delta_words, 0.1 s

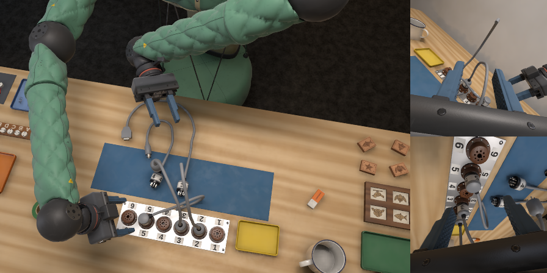R -209 930 161, 44 88 19, -33 -4 94, 70. L -100 824 385, 35 5 -94, -89 -31 -35, 42. Camera 1863, 0 93 38, 100 0 0

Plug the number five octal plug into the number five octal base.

R right 4 up 49 away 12 ccw 1 tipright 3 L right 0
